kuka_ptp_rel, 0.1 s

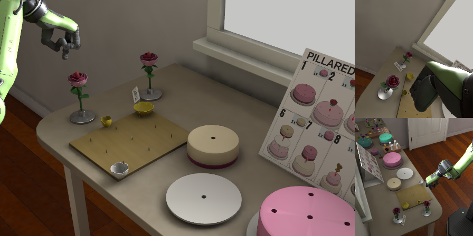R joints 11 16 136 -114 26, 443 -242 236, 0 0 -100, 91 -42 0, 0, tips 21 44 80, 17 47 124, 6 44 74, -10 40 66. Torso joints 768. Base. Camera -314 -1122 734, 70 48 -52, 57 -82 0

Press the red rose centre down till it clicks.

END
